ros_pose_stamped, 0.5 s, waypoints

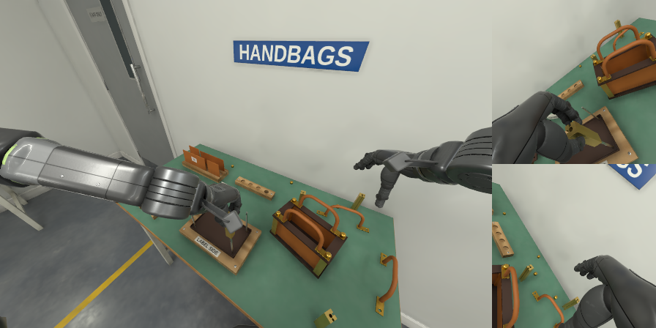R 422 -307 1104, 17 0 -98, 98 0 17, 96, tips 15 -12 123, 21 106 124, 4 106 125, -13 107 122, -28 104 102. L 354 62 1023, 1 -1 -100, -88 47 -2, 15, tips 15 -31 124, 24 -62 125, 6 -62 125, -10 -43 56, -22 -42 51. Base. Camera 95 3 1409, 79 4 -61, 4 -100 0
right_pose: {position: {x: 0.4220, y: -0.3068, z: 1.1039}, orientation: {x: 0.704, y: 0.705, z: 0.062, w: 0.061}}
right_gripper: {position: 0.0960}
right_thumb: {thumb_x: 0.0150, thumb_y: -0.0120, thumb_z: 0.1231}
right_index: {index_x: 0.0211, index_y: 0.1056, index_z: 0.1242}
right_middle: {middle_x: 0.0040, middle_y: 0.1063, middle_z: 0.1253}
right_ring: {ring_x: -0.0125, ring_y: 0.1067, ring_z: 0.1216}
right_little: {little_x: -0.0281, little_y: 0.1044, little_z: 0.1022}
left_pose: {position: {x: 0.3542, y: 0.0619, z: 1.0230}, orientation: {x: -0.513, y: 0.858, z: -0.008, w: 0.004}}
left_gripper: {position: 0.0153}
left_thumb: {thumb_x: 0.0154, thumb_y: -0.0313, thumb_z: 0.1242}
left_index: {index_x: 0.0239, index_y: -0.0615, index_z: 0.1255}
left_middle: {middle_x: 0.0056, middle_y: -0.0618, middle_z: 0.1249}
left_ring: {ring_x: -0.0099, ring_y: -0.0427, ring_z: 0.0561}
left_little: {little_x: -0.0219, little_y: -0.0417, little_z: 0.0510}
base: {forward: 0.0000, left: 0.0000, turn_left: 0.000}

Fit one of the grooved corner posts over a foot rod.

right_pose: {position: {x: 0.4223, y: -0.3069, z: 1.1038}, orientation: {x: 0.704, y: 0.705, z: 0.062, w: 0.060}}
left_pose: {position: {x: 0.3544, y: 0.0618, z: 0.9601}, orientation: {x: -0.509, y: 0.860, z: -0.011, w: 0.002}}
left_gripper: {position: 0.0008}
left_thumb: {thumb_x: 0.0169, thumb_y: -0.0443, thumb_z: 0.1203}
left_index: {index_x: 0.0228, index_y: -0.0547, index_z: 0.1235}
left_middle: {middle_x: 0.0054, middle_y: -0.0551, middle_z: 0.1221}
left_ring: {ring_x: -0.0100, ring_y: -0.0430, ring_z: 0.0560}
left_little: {little_x: -0.0212, little_y: -0.0409, little_z: 0.0517}
